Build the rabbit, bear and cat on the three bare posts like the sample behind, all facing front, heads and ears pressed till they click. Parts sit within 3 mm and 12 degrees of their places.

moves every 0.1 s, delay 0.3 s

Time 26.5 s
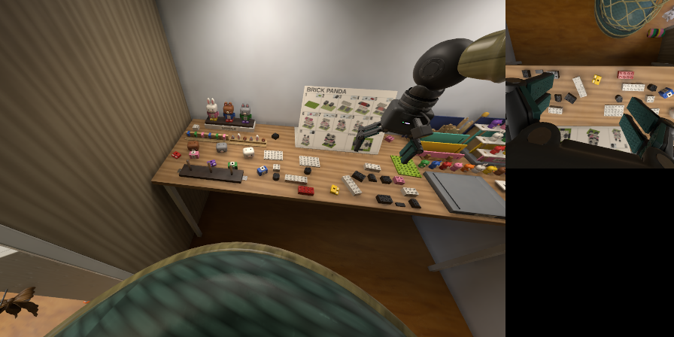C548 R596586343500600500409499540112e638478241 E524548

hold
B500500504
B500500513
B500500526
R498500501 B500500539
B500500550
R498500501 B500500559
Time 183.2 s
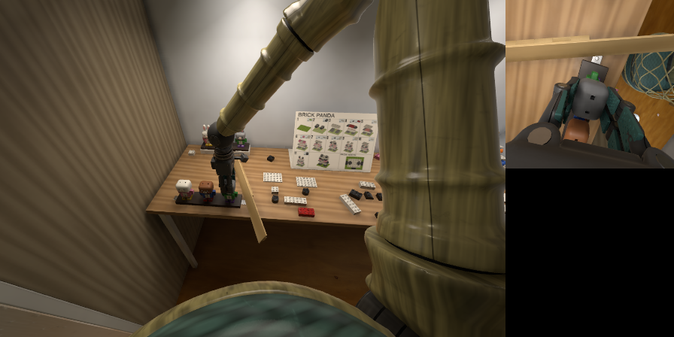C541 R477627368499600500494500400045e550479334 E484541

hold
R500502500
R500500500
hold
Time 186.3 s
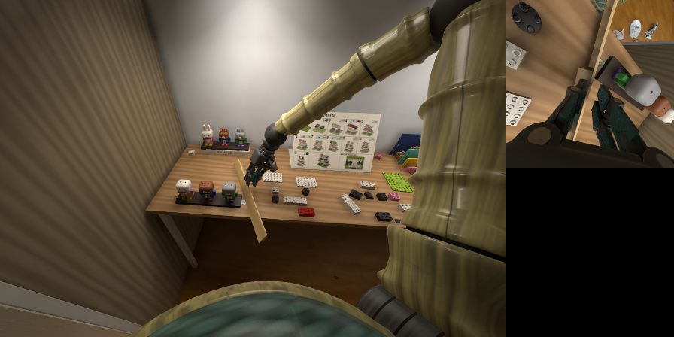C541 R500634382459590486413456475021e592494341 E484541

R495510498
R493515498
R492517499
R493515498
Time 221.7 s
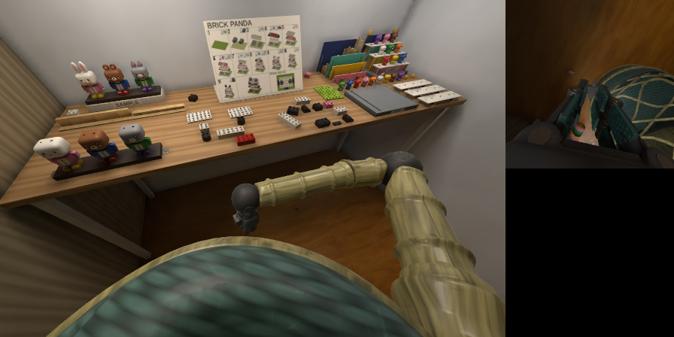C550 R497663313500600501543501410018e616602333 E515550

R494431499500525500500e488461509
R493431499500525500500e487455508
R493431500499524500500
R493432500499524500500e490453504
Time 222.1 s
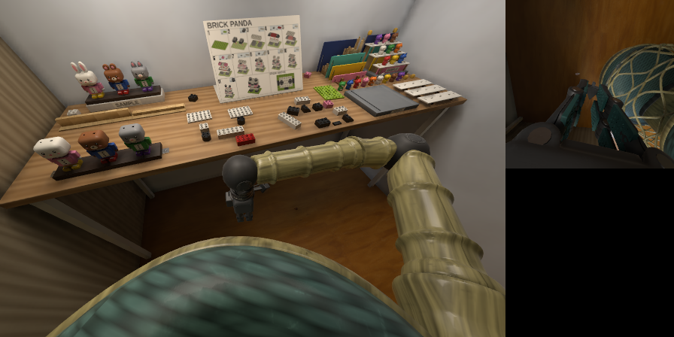C550 R495634313500600500508500400018e612588338 E515550

R492431502500524500500e489454502
R488432505500524500500e486449500
R480436513500524500500e481449500
R472443523500525500500e474455501
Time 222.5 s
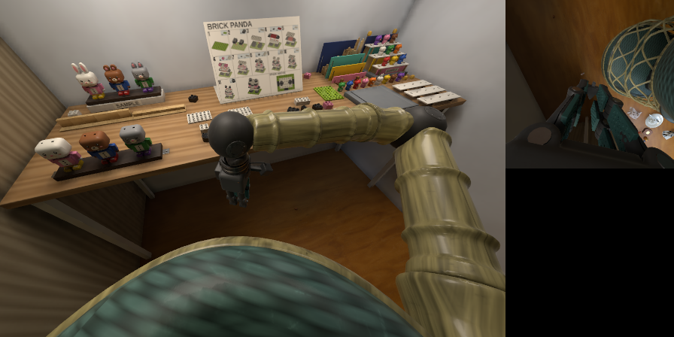C550 R492608313500600500477500403018e608568340 E515550

R463457535499525500500e468461502
R456470543500524500500e463469504
R453483548501524500500e459479506
R452491550501524501500e458485506
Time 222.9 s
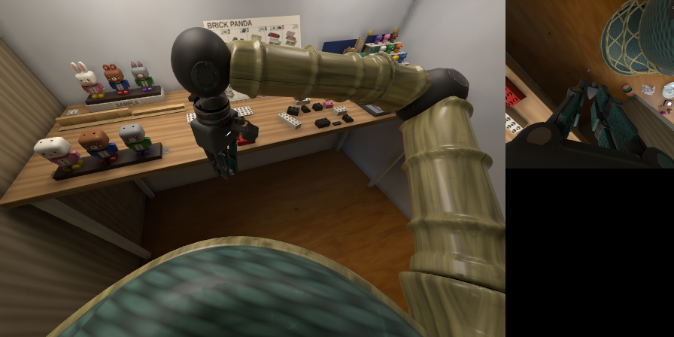C550 R485580318500600500444500417018e600547340 E515550

R451495551501524501500e457488505
R451497551502522501500e455487503
R452501550502518501500e455476497
R455509547501514501500
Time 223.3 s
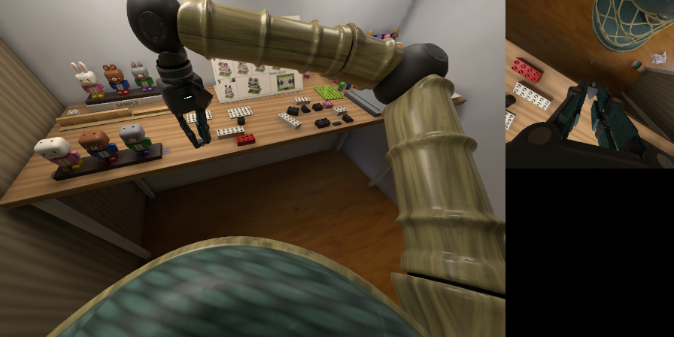C550 R466572338501600499419500442018e583537342 E515550

R467527535501508501500
R481544522502504501500e484521508
R492540510
R497527503
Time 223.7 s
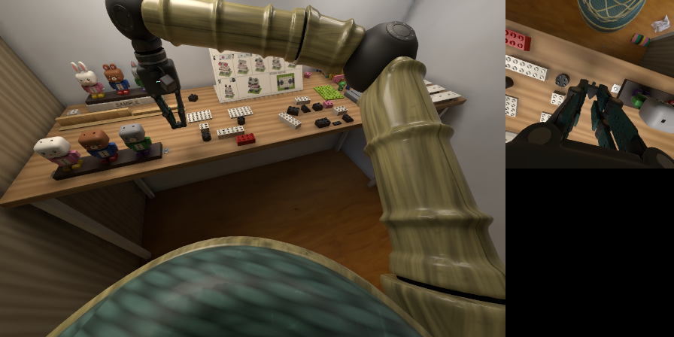C550 R444574360501600499405501467018e563529343 E515550

R499513500
hold
hold
hold
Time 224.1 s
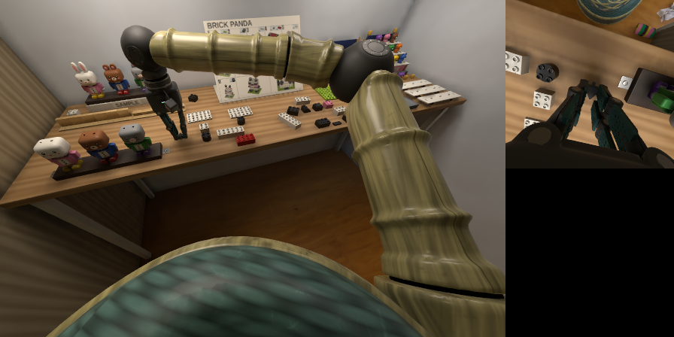C550 R440589364501600500405501469018e559536345 E515550

R500506500
R500512500e500510503
R500512500e501510503
R500509500499500500514
hold
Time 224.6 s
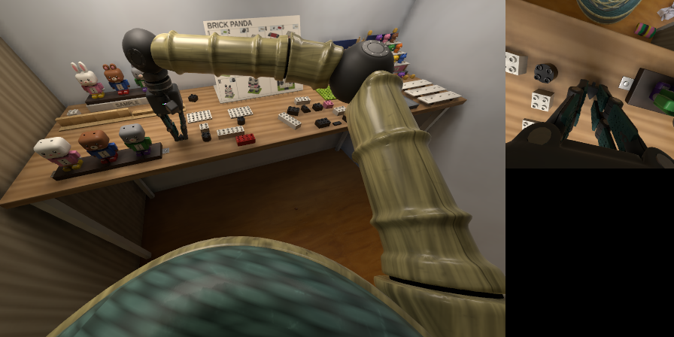C550 R440590364500600500405500469018e559536345 E515550

hold
R501500500
R501499500501500500504
R500492500
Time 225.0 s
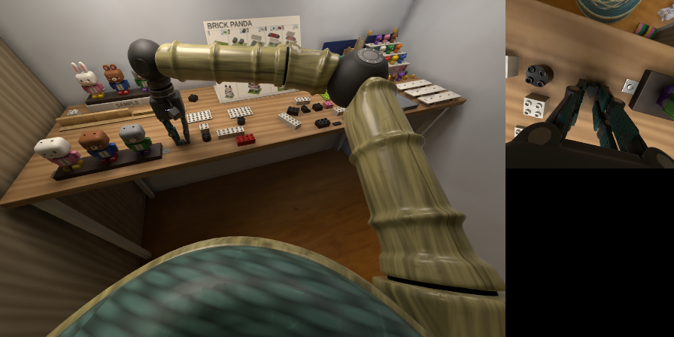C550 R440594364500600499405500469031e559540346 E515550

R500481499500500500500
R503465496e502484495
R509455490e509480493
R523462476e524480492
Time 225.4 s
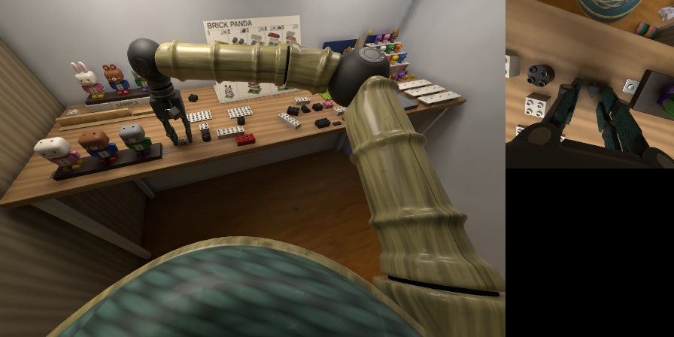C550 R441593364500600500405500469036e559538345 E515550

R536478461e539486492
R544492454e547494493
R546500451499499500500e548497492
R547503450e548498490
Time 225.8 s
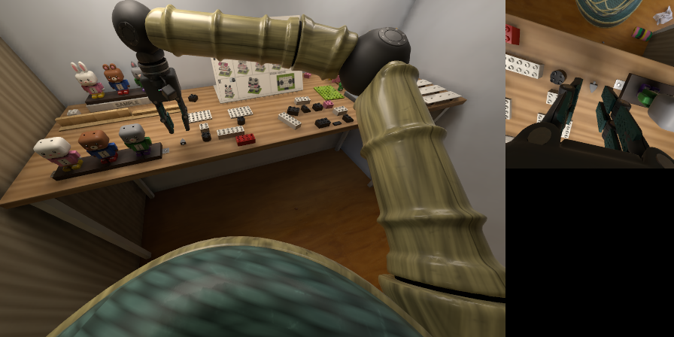C550 R445577359500600500405500469036e564530343 E515550

R547504450499498499500e546500489
R546509451499498499500e544503489
R544517453499498499500e541507490
R540531459498497499500e536515493
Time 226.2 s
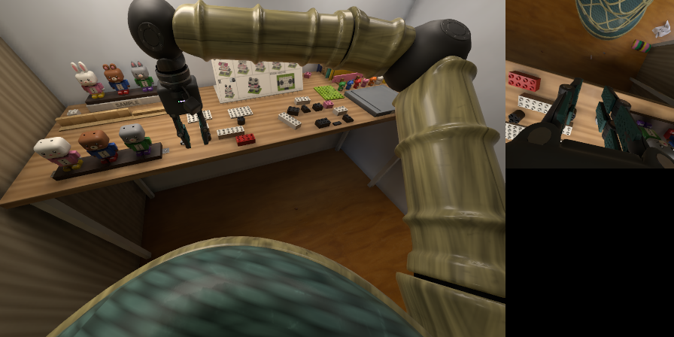C550 R465575339499600501405500469036e585528339 E515550

R533545466e530525498
R522557477499498500500e519531503
R514564486499498500500e511534506
R508566493499498500500e505537508
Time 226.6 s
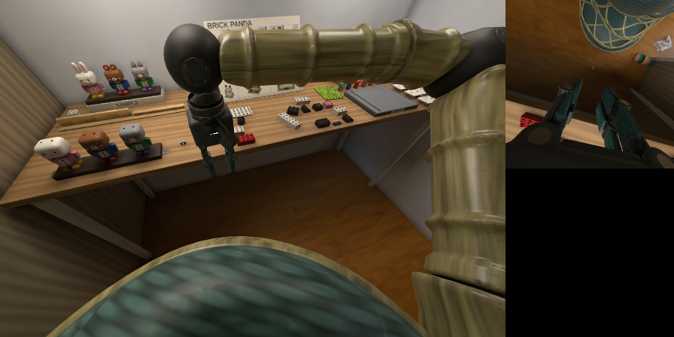C550 R482580321500600502406500466036e603531335 E515550

R504567497499498500500e501542510
R502567499500497500500e498541509
R502566499500497500500e496541507
R502566499500498500500e497543506
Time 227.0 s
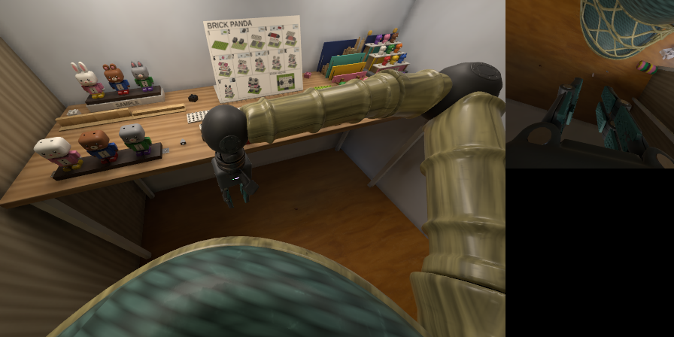C550 R491609312500600500407500463036e608545337 E515550

R503566500500498500500e498543505
R503566499500498500500e497542503
R502566499501498500500
R502567500500498500500e497543500
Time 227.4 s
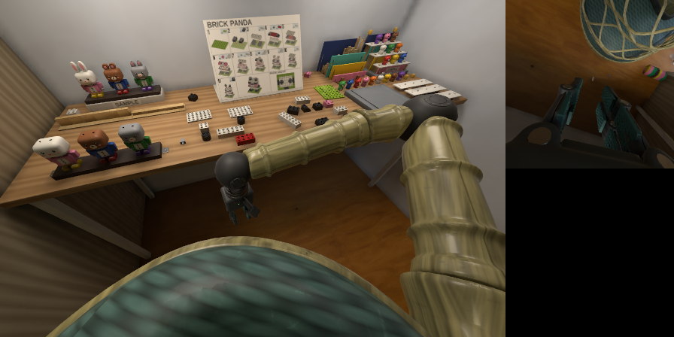C550 R492637312500600500409500459036e607563340 E515550

R502565500500497501500e500545497
R501566500e498545496
R499566501501498500500e494544496
R495565505501498500500e490542496
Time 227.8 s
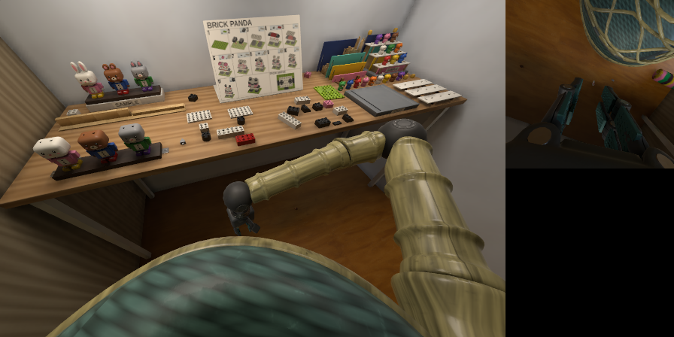C550 R493667311501600499410500456036e606581341 E515550

R491565509500498500500e486539497
R486563513500498500500e480536498
R480560517501498500500e475536498
R475557521501498501500e470534498
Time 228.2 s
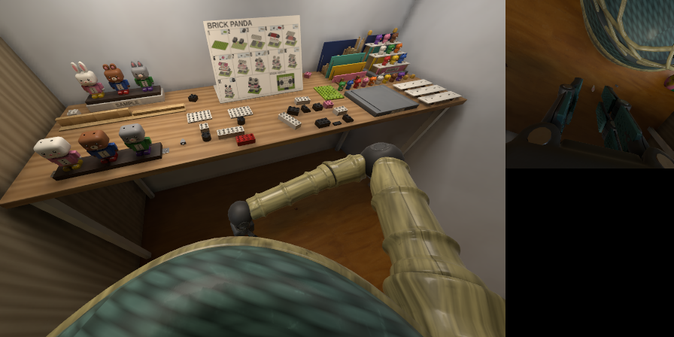C550 R492696312500600500412500453036e603601340 E515550

R470555524500498501500e466533498
R467551527501498501500e463531497
R467551527e461531495
R470554525501499500500e462533492
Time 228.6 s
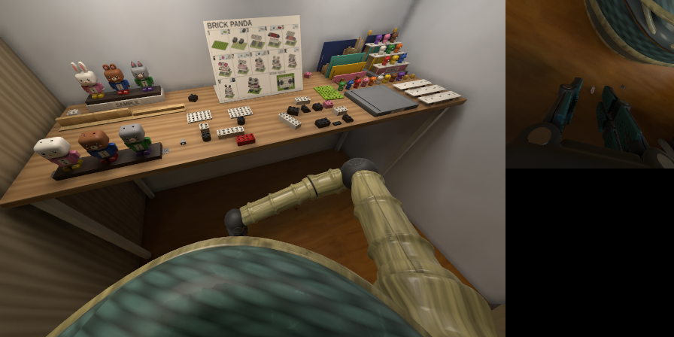C550 R484723319501600499413500450036e592616339 E515550

R475556521e465535489
R483556514e472534486
R490553508e479531484
R496540504e487523487
